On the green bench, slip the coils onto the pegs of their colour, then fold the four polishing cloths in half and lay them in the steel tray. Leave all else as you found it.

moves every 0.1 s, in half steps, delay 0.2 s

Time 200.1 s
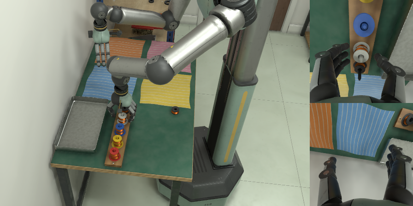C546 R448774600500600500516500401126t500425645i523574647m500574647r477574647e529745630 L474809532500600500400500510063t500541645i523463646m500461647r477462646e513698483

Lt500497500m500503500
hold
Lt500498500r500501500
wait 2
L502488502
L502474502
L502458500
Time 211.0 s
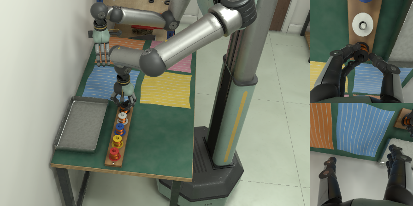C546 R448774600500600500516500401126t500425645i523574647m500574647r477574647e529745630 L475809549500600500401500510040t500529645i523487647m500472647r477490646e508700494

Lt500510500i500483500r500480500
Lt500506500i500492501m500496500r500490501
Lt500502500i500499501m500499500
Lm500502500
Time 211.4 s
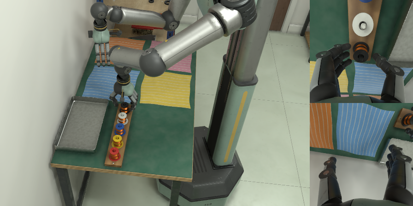C546 R448774600500600500516500401126t500425645i523574647m500574647r477574647e529745630 L475809549500600500401500510063t500541645i523463646m500460647r477463646e508700494

Lt500498500
Lm500503500
Lt500497500
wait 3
R502502502500496500500t500501500i500499500m500499500r500499500 L502494502t500498500i500502500m500502500r500502500
R504506506500492500500t500505500i500495500m500495500r500495500 L500488502t500499500i500501500m500501500r500501500
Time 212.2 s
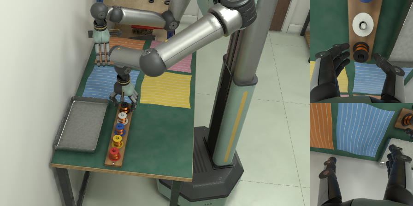C546 R448774600500600500516500401126t500425645i523574647m500574647r477574647e529745630 L475809549500600500401500510059t500540645i523463647m500463647r477463647e508700494

R507510508500488500500t500508500i500492500m500492500r500492500 L500482500t500495500i500502500m500503500r500503500e494486500
R507514510500484500500t500510500i500490500m500490500r500490500 L502476500t500499500m500501500r500501500
R509520513500480500500t500510499i500490499m500490499r500490499 L502470500t500498500m500501500r500501500
R511524515500476500500t500508500i500490500m500490500r500490500 L502464502t500493499i500504500m500504500r500504500
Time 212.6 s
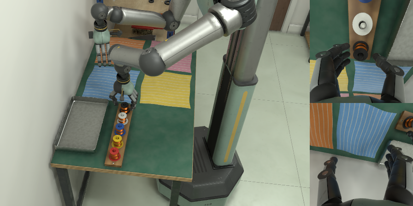C546 R448776601500600500522500402121t500429645i523568647m500568647r477568647e530745630 L475807549500600500401500510056t500538645i523464647m500464647r477464647e507698494

R511526515500474500500t500507500i500489500m500489500r500489500 L498458504t500498500i500501500m500501500r500501500
R511526515500472500500t500506500i500489500m500489500r500489500 L495458510t500499500
R511528517500472500500t500507500i500489500m500489500r500489500 L485466523t500502500
R511528517498472500500t500507499i500489500m500489500r500489500 L476478536
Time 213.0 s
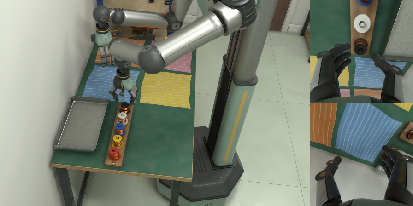C546 R450782604500600500541500409096t500440646i523554647m500554647r477554647e534747631 L475798549500600500401500510049t500534645i523466647m500467647r477466647e506693492

R511528517500472500500t500508499i500489500m500489500r500489500 L471492542500502500500
R511528517500472502500t500509500i500488500m500488500r500488500 L471502542
R511526517500472502500t500510500i500495500m500495500r500495500 L471504544500502500500
R511526517500472500500t500510500i500495500m500495500r500495500 L471504544500502500500
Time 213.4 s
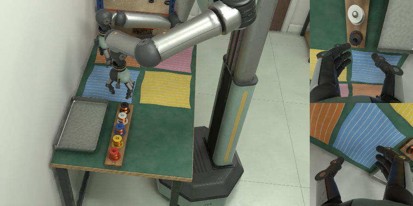C546 R452788607500600500558500418077t500447645i523542647m500542647r477542647e537748632 L470795556500600501401500511051t500535645i523466647m500466647r477466647e503692498

R511526517500472500500t500510500 L471504544498502500500
R511528517500470500500t500509500 L471506544500502500500
R511528517500470500500t500507499i500495499m500495499r500495499 L471506542500502502500
R511528515500472500500t500501500i500499500m500499500r500499500 L473508540500502502500
